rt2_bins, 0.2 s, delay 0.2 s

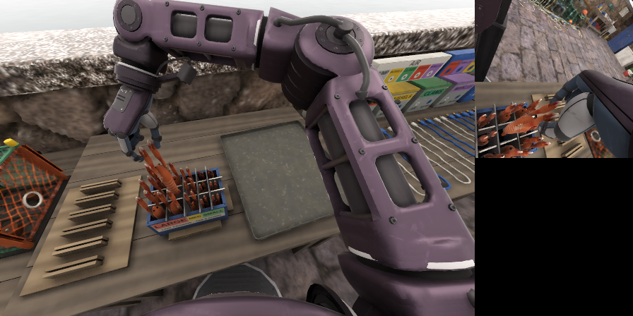R 348 171 288, 0 0 -100, -84 55 0, 17, tips 13 19 104, 13 60 105, 6 37 54, -9 35 48, -18 35 44. Base. Head -1 50. Camera 128 -2 522, 64 -2 -77, -3 -100 0

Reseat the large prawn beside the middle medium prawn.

0 128 128 128 128 128 128 249 128 128 128 128 128 128 128 128 128 128 128 128 128 128 128 128 128 128 128 128
